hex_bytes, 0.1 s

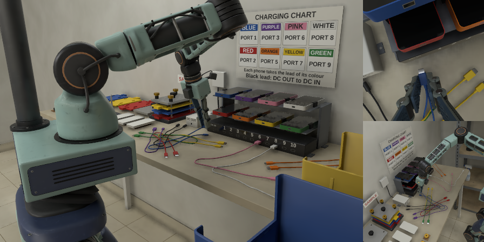R 80 357 1178, 23 96 19, 63 1 -77, 15. Base. Camera 417, -1 28 96, 100 3 0

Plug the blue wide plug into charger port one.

7EE8AB84581C8067AEFFF800800800
